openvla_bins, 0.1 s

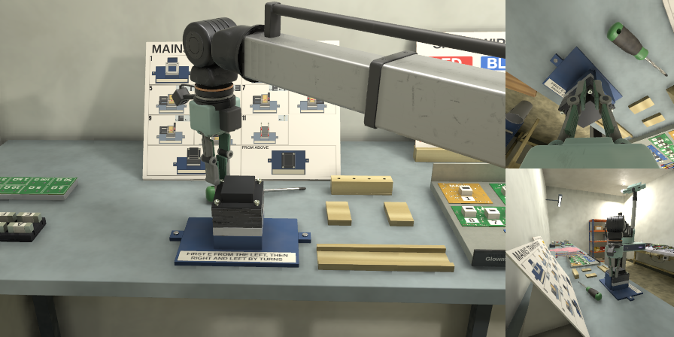R -61 8 957, 1 91 41, 69 -31 66, 13. Base. Camera 505, -2 -91 -41

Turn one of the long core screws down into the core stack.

127 129 127 127 93 112 34 128 128 128
